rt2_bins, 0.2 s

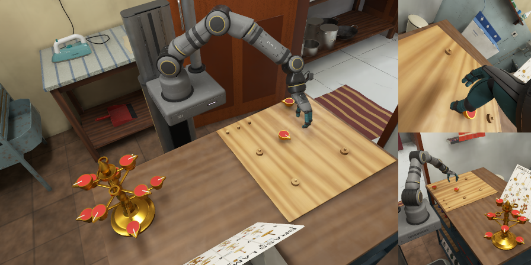R 474 354 81, 0 0 -100, 97 -24 0, 49, tips 12 8 105, 17 70 105, 3 70 106. Base. Camera 1012 -267 830, -66 24 -71, 44 89 -12

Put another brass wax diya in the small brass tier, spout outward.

0 92 141 128 128 128 128 99 128 128 128 128 128 128 128 128 128 128 128 128
